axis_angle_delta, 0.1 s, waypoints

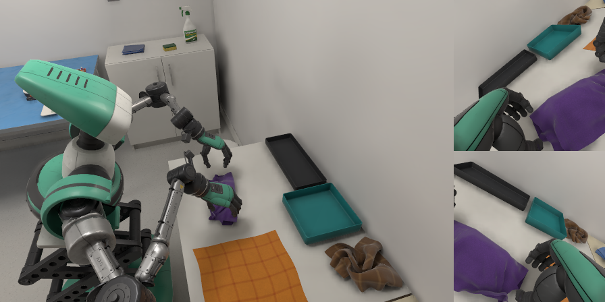R 487 -179 76, 1 12 -99, 99 -14 -1, 48, tips 15 16 124, 21 78 125, 4 78 125, -13 79 122, -28 81 110. L 513 26 80, -2 -12 -99, -98 19 -1, 47, tips 15 -16 124, 21 -78 125, 4 -78 126, -13 -79 122, -28 -81 110. Base. Camera 391 -791 802, 15 77 -63, 97 -24 -5

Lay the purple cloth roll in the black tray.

right position: 0.0 0.0 0.1; rotation: -0.14 0.00 0.99 0.6; gripper: 4.7; thumb: 0.0 0.0 0.0; middle: 0.0 0.0 0.0; ring: 0.0 0.0 0.0; little: 0.0 0.0 0.0
left position: -0.2 -0.3 -0.2; rotation: -0.14 0.01 0.99 2.7; gripper: 4.7; thumb: 0.0 -0.1 0.0; index: 0.0 0.0 0.0; middle: 0.0 0.0 0.0; ring: 0.0 0.0 0.0; little: 0.0 0.0 0.0
base: -0.1 0.0 0.0
